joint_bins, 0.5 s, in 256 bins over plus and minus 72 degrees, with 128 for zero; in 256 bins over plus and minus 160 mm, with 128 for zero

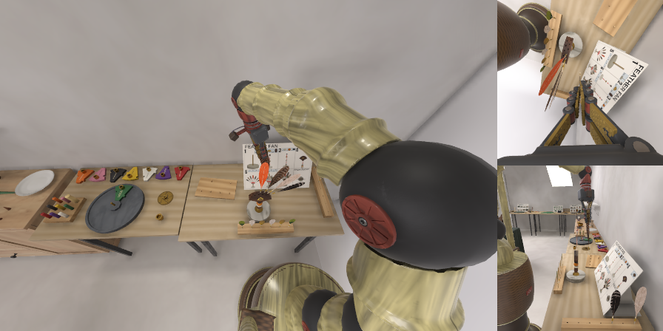R joints -33 1 22 87 -16 71 93, 516 228 422, 12 -23 -97, 82 57 -3, 0. Torso joints 254. Base. Camera 50 208 938, 61 11 -79, 17 -98 0

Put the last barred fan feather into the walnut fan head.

108 130 126 124 127 143 177 0 128 128 128 128
